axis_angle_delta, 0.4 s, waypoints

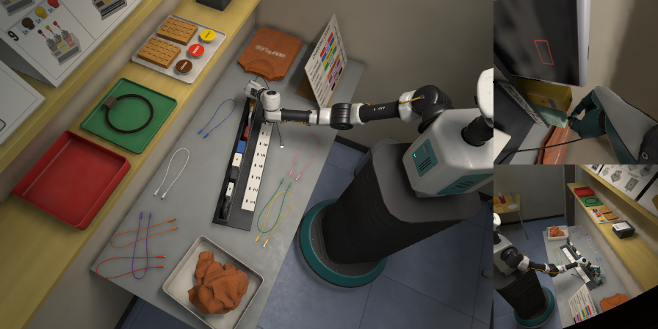R 547 -602 125, -27 -74 -62, 94 -35 1, 0, tips 15 39 124, 17 55 125, 7 45 62, -10 43 56, -22 42 51. Base. Camera 694 425 1352, -5 -45 -89, -100 8 2

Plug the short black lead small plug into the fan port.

position: -0.3 0.0 -1.2; rotation: -0.19 -0.87 -0.46 4.5; thumb: 0.7 1.4 -0.5; index: 0.1 -1.3 -0.5; ring: 0.0 0.0 0.0; little: 0.0 0.0 0.0
base: 0.0 0.0 0.0
